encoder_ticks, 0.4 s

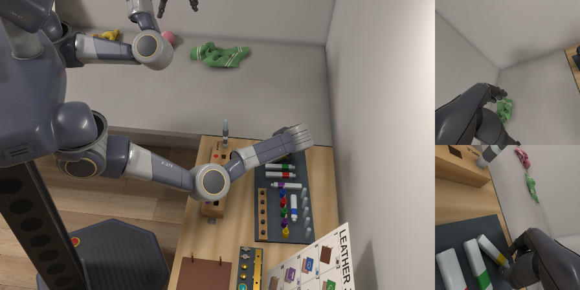R joints 17 66 -54 30 86 -66 -100, 687 -138 24, 34 1 -94, -1 100 0, 5, tips 15 32 124, 15 61 125, 6 44 70, -10 40 62, -21 39 56. L joints -32 100 49 98 -70 -113 -56, 478 263 381, 0 0 -100, -100 0 0, 96, tips 15 12 123, 21 -106 124, 4 -106 125, -13 -107 122, -28 -104 102. Torso joints 509. Base. Camera 97 -908 1041, 28 63 -72, 91 -40 0
2241,2800,1430,2391,3032,1295,910,5,15,32,124,15,61,125,6,44,70,-10,40,62,-21,39,56,1684,3189,2603,3166,1247,767,1407,96,15,12,123,21,-106,124,4,-106,125,-13,-107,122,-28,-104,102,509,0,0,2048

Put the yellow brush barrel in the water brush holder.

2260,2803,1415,2429,3033,1288,936,0,16,42,121,17,51,123,6,44,65,-10,40,59,-21,40,53,1684,3189,2604,3167,1247,767,1407,96,15,12,123,21,-106,124,4,-106,125,-13,-107,122,-28,-104,102,510,0,0,2048
